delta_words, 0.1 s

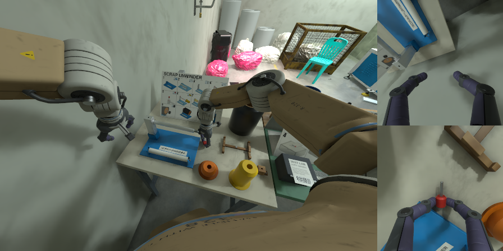R 92 605 421, 4 100 1, 36 0 -93, 14, tips 0 -14 145, 0 17 146. L -257 363 302, -31 89 33, -62 7 -78, 53, tips 0 35 146, 0 -34 146. Base. Head -21 47. Camera 621, 0 74 68, 100 0 0

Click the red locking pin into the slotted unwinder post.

R up 25 away 1 tipleft 1 close 14t500524488i500465480 L right 0 open 1t500501500i500500500 B500500500 E500500
